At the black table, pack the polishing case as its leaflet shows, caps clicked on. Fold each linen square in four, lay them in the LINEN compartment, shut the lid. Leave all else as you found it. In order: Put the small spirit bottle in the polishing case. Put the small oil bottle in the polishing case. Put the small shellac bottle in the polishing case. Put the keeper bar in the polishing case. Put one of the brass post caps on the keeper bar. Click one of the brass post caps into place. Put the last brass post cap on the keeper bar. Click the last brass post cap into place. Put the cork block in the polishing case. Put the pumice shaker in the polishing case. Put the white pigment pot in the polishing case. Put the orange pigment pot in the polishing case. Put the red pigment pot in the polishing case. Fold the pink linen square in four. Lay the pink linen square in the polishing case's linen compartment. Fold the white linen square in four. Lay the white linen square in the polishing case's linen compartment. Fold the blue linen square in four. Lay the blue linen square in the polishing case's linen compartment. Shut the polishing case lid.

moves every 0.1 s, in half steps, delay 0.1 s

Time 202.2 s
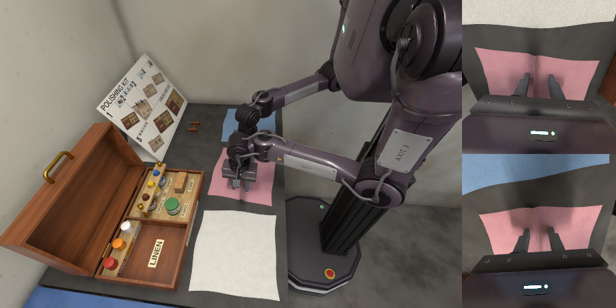C547 R506672400500600500598500478038e586605438 L498671364500600500402500522038e575605322

R502504500500500500493 L502502500500500500493
hold
R502502500 L502504500
R502502500500500500504
L502504500500500500504
R502504500
R502504500500500500493 L502502500500500500493
hold
L502504500
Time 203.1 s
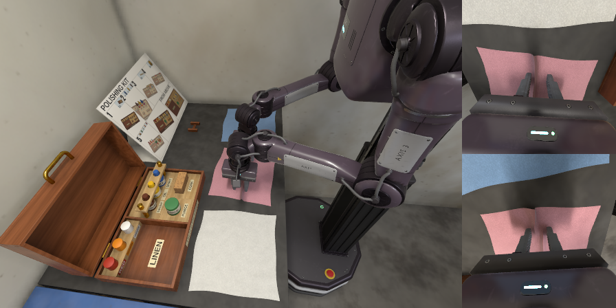C547 R506672400500600500598500478032e586605438 L498671364500600500402500522031e575605322

R502502500
hold
hold
R502504500500500500493 L502502500500500500492
hold
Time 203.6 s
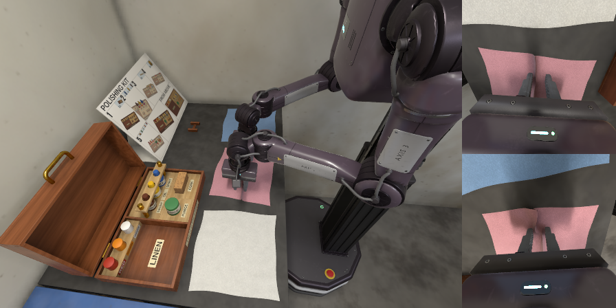C547 R506672400500600500598500478019e586605438 L498671364500600500402500522020e575605322

hold
L502504498
R502502502500500500493 L502504498500500500494
hold
R502504500
hold
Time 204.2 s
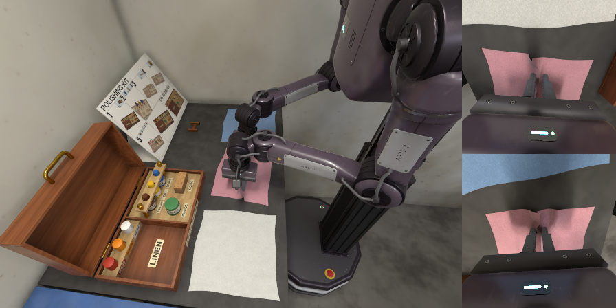C547 R506672400500600500598500478013e586605438 L498671364500600500402500522013e575605322

R502504500500500500495 L502504500500500500495
hold
hold
R502502500
R502502500500500500495 L502502498500500500495
R502502500500500500495
